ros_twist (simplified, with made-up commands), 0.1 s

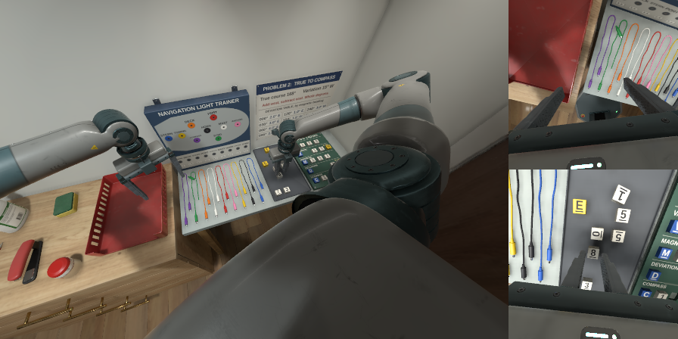R 381 -477 55, 0 0 -100, -38 -93 0, 33. L 559 -21 222, 0 0 -100, 0 -100 0, 128. Base. Camera 109 -52 751, 43 -39 -81, -67 -74 0

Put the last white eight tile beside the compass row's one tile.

right_twist: {linear: {x: 0.000, y: -0.001, z: -0.079}, angular: {x: 0.01, y: 0.01, z: 0.08}}
right_gripper: {position: 0.033}
left_twist: {linear: {x: 0.000, y: 0.000, z: 0.000}, angular: {x: 0.00, y: 0.00, z: 0.00}}
left_gripper: {position: 0.128}
cmd_vel: {linear: {x: 0.000, y: 0.000}, angular: {z: 0.00}}
